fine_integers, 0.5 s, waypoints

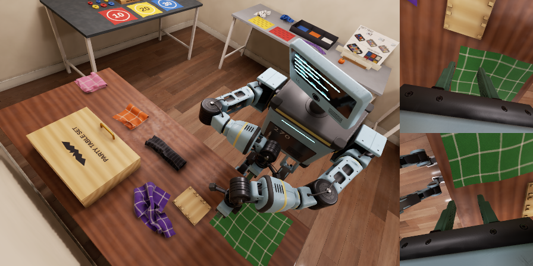R 370 -35 140, 0 0 -100, 100 0 0, 44. L 608 -31 144, 1 -1 -100, -100 -1 -1, 44. Base. Camera 1012 -21 1005, -57 -31 -76, -65 74 19
37006,-3464,13997,22209,22199,-21,4364,60824,-3120,14388,22335,-22048,208,4430,0,0,0

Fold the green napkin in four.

36030,-3162,1317,21877,22464,-172,4364,60230,-3049,1336,22546,-21868,14,4430,-3,16,0
